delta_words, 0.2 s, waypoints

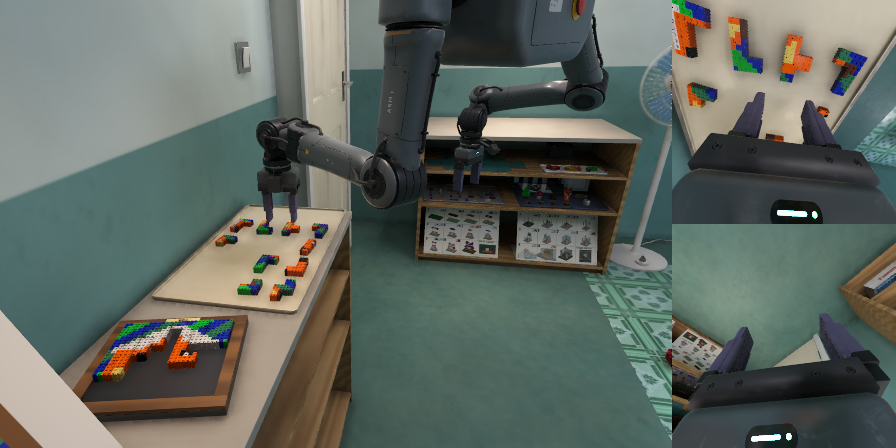R 419 451 1326, 0 100 0, -72 0 -69, 94. L -148 410 984, 0 100 0, 99 0 -15, 52. Base. Camera 481, -1 40 91, 100 2 0

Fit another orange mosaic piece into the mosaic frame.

R right 0 tipaway 0 L right 15 down 18 away 40 cw 1 B500500500
